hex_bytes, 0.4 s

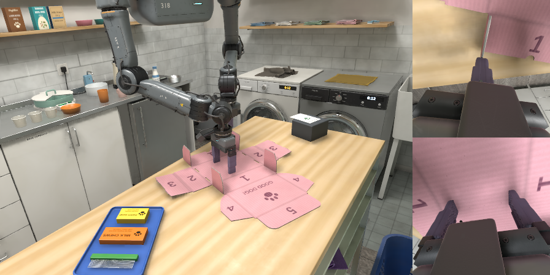R 36 544 978, 0 100 0, 51 0 -86, 94. L 70 489 1176, 0 100 1, -86 0 -51, 0. Base. Camera 559, -2 40 92, 100 6 0

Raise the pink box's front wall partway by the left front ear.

8077FE80180080080000097980571A800800800FFF800800800
